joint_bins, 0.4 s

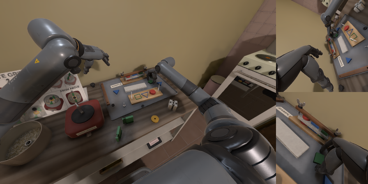R joints 26 55 -14 89 58 -66 10, 653 -397 22, -2 8 -100, 99 12 -1, 29, tips 17 15 123, 26 77 125, 6 44 75, -13 40 67. L joints 66 39 -39 113 55 -78 -6, 600 -21 266, 51 10 -86, -31 95 -8, 96, tips 17 13 122, 29 -106 123, 6 -107 125, -18 -107 121. Torso joints 590. Base. Camera 125 -34 508, 65 -29 -70, -41 -91 0

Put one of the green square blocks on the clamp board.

128 128 128 128 128 128 128 55 128 132 128 128 123 128 128 128 128 128 128 128 128 128 128 128 128 128 128 255 128 128 128 128 128 128 128 128 128 128 128 128 128 128 128 128
